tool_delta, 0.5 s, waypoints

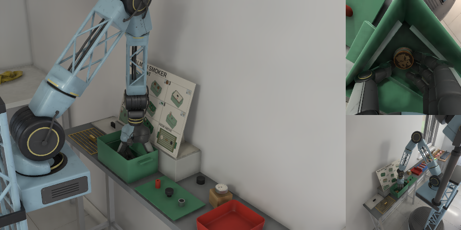R -127 892 1473, 0 100 -1, -97 0 23, 38, tips 0 -32 176, 30 31 178, 0 30 178, -30 18 176. Camera 929, 1 42 91, 100 -3 0

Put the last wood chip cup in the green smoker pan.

R501501484500500500515t500494500i500506500m500509501r500515502
